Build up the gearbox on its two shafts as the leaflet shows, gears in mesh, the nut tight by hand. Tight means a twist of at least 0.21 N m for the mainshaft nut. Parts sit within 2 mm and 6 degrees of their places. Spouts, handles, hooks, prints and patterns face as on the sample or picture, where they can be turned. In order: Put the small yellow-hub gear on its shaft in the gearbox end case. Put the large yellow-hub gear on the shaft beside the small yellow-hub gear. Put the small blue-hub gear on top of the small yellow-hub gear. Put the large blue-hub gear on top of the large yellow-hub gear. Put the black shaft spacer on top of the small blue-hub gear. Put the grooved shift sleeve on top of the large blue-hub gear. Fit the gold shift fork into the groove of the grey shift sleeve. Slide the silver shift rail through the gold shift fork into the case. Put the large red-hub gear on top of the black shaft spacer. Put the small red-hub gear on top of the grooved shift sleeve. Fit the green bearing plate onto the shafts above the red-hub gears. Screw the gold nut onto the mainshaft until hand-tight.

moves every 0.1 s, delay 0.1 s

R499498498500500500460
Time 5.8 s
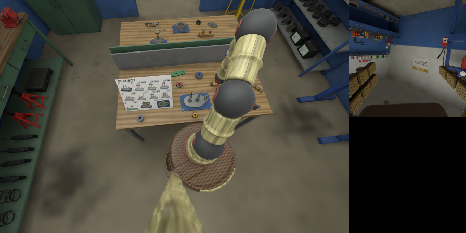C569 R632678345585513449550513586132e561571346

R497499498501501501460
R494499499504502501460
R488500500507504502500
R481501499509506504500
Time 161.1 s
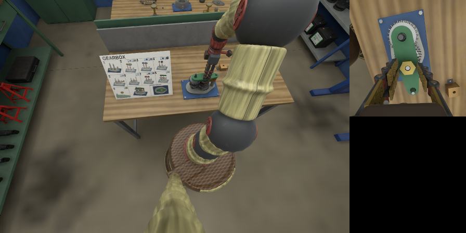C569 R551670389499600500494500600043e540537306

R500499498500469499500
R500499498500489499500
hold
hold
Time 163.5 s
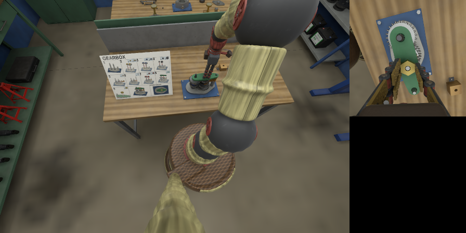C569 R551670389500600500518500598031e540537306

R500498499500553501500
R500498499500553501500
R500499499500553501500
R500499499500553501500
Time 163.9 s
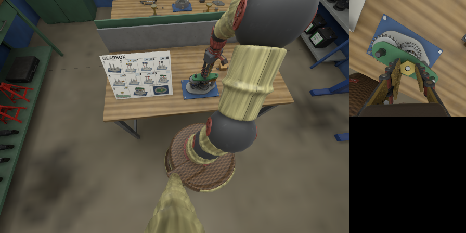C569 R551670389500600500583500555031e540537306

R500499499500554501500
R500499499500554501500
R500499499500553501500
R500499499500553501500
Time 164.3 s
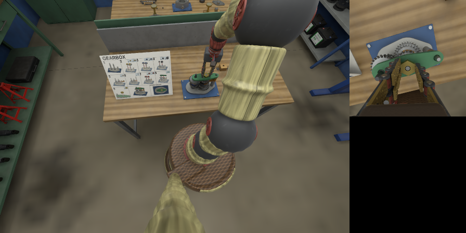C569 R551670389500600500598500478031e540537306

R500499499500553501500
R500499499500553501500
R500499499500554501500
R500499499501554501500
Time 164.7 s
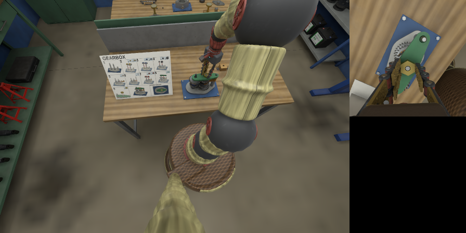C569 R550670389500600500552500415031e540537307

R500499499500553500500
R500499499500553500500
R500499499500553500500
R500498499500553500500
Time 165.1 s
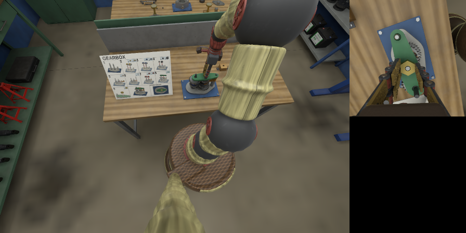C569 R550670389499600500474500403031e540537307

R500498499500554500500
R500498499500554500500
R500499499500553500500
R500499499500549500500
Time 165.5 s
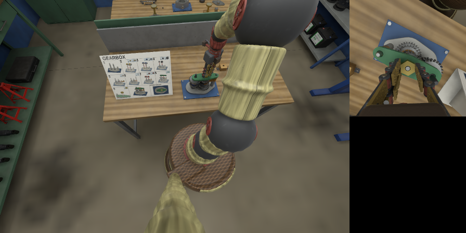C569 R551670389500600500412500452031e540537306

R500499499500531500500
hold
R500498499500502500500
hold
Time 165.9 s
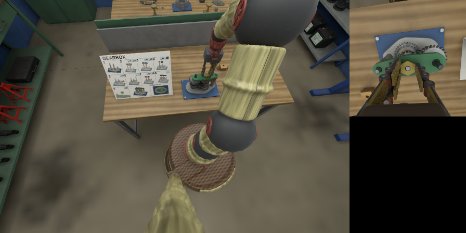C569 R551670389500600500400500497031e540537307

hold
R500498499500500500512
hold
hold
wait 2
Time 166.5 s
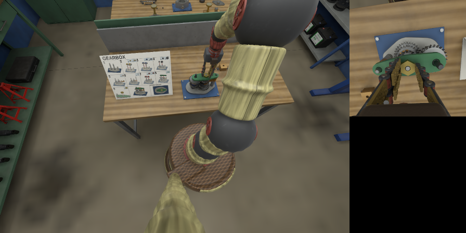C569 R551670389500600500400500497033e540537306

R500499498
hold
hold
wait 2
R499498499500478500500
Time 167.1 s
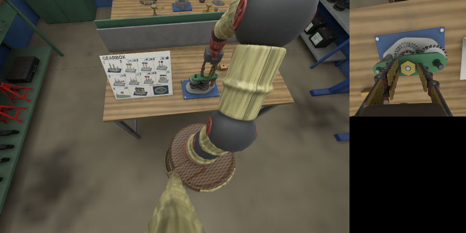C569 R551670389500600500400500497043e540537306

R499498499501455500500
R500498499501447500500
R500499498500447500500
R500499498500447500500
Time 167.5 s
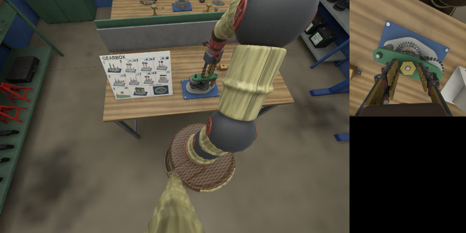C569 R551670389499600501421500439043e540537306

R500498499500446500500
R500498499501446500500
R499498499501447500500
R499498498500447500500
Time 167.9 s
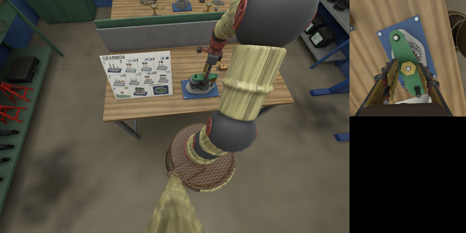C569 R551670389499600501489500401043e540537306

R500498499500447499500
R500499499501447499500
R500499498500446500500
R500498498500446500500
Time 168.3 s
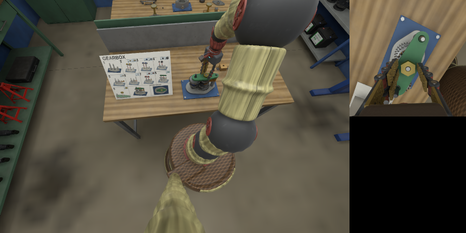C569 R550670389499600501564501423043e540537306

R500498499500447500500
R499498499501447500500
R499499499501447500500
R500499498500447499500
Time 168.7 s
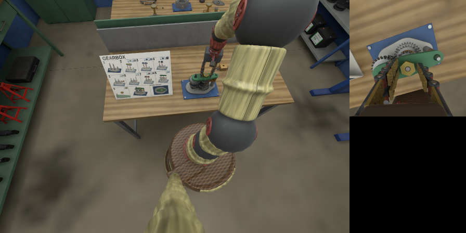C569 R550670389499600501600501493043e540537306

R500498498500447499500
R500498499500446500500
R500498499501446500500
R500499499501447500500
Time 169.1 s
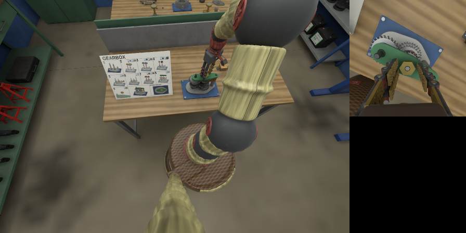C569 R551670389499600500574501568043e540537306

R499498498500447500500
R499498498500447500500
R499498499501447500500
R500499499501447500500
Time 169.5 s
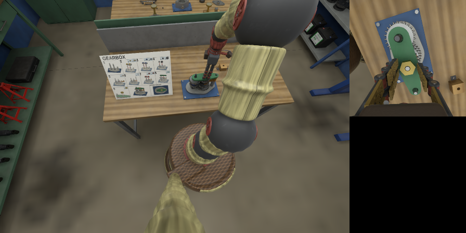C569 R550670389499600500503500600043e540537306

R500499498501450499500
R500498498500469499500
R499498499500489500500
hold
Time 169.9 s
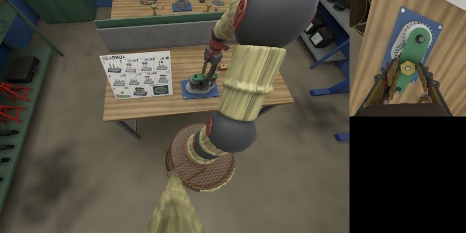C569 R551670389499600500448500585043e540537306

hold
R500498498500500500460
R500498498500500500460
R500498498500500500460
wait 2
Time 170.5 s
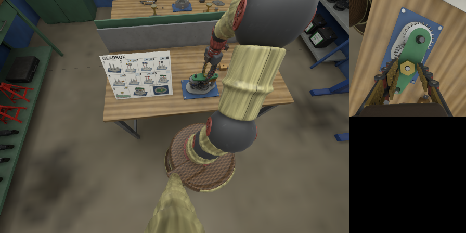C569 R551670389499600500447499585043e540537306

R500499499500501500460
Re500497504
hold
hold
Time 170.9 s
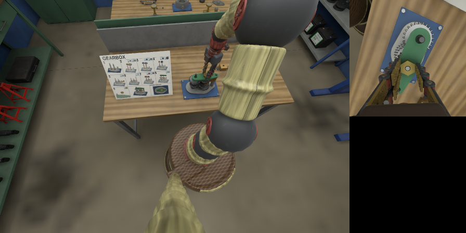C569 R551670389499600500448499585032e540537307

hold
hold
hold
R499499499500522500500
R499499499500544500500
